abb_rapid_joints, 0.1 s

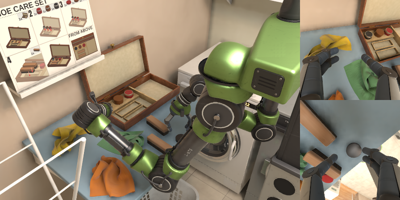R joints -32 -6 135 10 -90 167, 372 -17 946, 0 0 -100, -67 -74 0, 61, tips 0 -40 146, 12 38 147, -12 39 147. L joints 19 17 110 65 -106 65, 630 238 1041, 68 -28 -67, -35 -94 3, 55, tips 0 37 145, 12 -36 147, -12 -35 146. Torso joints 619. Base. Camera -179 808 1815, 53 -61 -59, -75 -66 -1
T_ROB_R: MoveAbsJ [-32.0,-6.4,135.4,10.1,-90.0,167.5], vmax, fine, tool0;
T_ROB_R: g_MoveTo 60.7;
T_ROB_R: Set_thumb [0.0,-39.6,145.8];
T_ROB_R: Set_index [11.5,37.8,146.7];
T_ROB_R: Set_middle [-11.5,38.5,146.5];
T_ROB_L: MoveAbsJ [19.0,17.3,109.8,64.7,-106.4,65.4], vmax, fine, tool0;
T_ROB_L: g_MoveTo 55.0;
T_ROB_L: Set_thumb [0.0,37.0,145.1];
T_ROB_L: Set_index [11.5,-35.6,146.7];
T_ROB_L: Set_middle [-11.5,-34.7,146.1];
Set_torso [619.0];
Set_base [0.0,0.0,0.0];

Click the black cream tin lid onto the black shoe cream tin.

T_ROB_R: MoveAbsJ [-33.6,-9.1,135.6,9.1,-87.4,168.4], vmax, fine, tool0;
T_ROB_R: g_MoveTo 60.2;
T_ROB_R: Set_thumb [0.0,-39.5,145.9];
T_ROB_R: Set_index [11.5,37.7,146.8];
T_ROB_R: Set_middle [-11.5,38.9,146.5];
T_ROB_L: g_MoveTo 54.8;
T_ROB_L: Set_thumb [0.0,36.7,145.0];
T_ROB_L: Set_index [11.5,-35.8,146.7];
T_ROB_L: Set_middle [-11.5,-34.2,146.2];
